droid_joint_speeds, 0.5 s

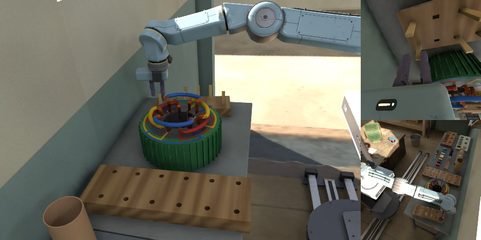R joints 6 76 34 30 -61 93 -117, 788 12 93, 2 0 -100, -99 -16 -2, 22. Torso joints 536. Base. Camera 471 864 561, 24 -80 -55, -97 -24 -8

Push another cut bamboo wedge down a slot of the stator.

[0.00, 0.00, 0.00, 0.00, 0.00, 0.00, 0.00, 1.00, 0.000, 0.000, 0.000, 0.000]
